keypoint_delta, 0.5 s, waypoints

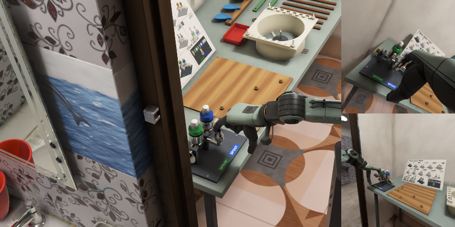R 64 1265 1204, -18 97 14, -79 -23 57, 70, tips 20 -1 149, 20 123 148, 8 53 89, -13 48 80. Camera 1347, -7 68 73, 99 10 0

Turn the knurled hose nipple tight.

R506501466495498504505500498t500500500i498488502m500500500r500500500
